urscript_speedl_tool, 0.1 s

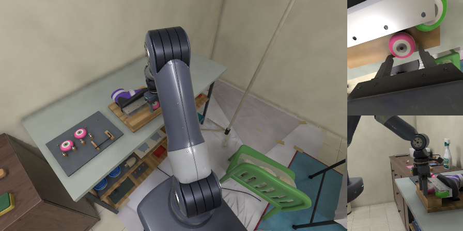R -83 647 589, 0 100 0, 71 0 71, 66. Base. Camera 720, 1 78 63, 100 -1 0

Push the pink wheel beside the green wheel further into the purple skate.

speedl(in_tool([-0.017, -0.005, -0.011, 0.00, 0.00, 0.00]), a=5)
rq_move(103)
set_base([0.000, 0.000, 0.00])
